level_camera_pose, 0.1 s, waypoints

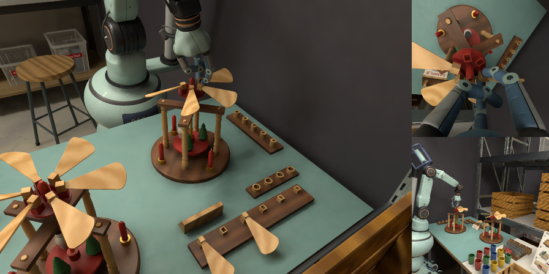R -5 362 708, 17 98 12, 88 -21 42, 21, tips 0 28 102, 13 6 147, -11 8 148. Base. Camera 1432, 2 62 78, 100 -4 0
R499590427517598512588479542021t500500500i500500500m500500500 B500500500

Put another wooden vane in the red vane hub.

R499591426521597511591477535006i489501497m509499496
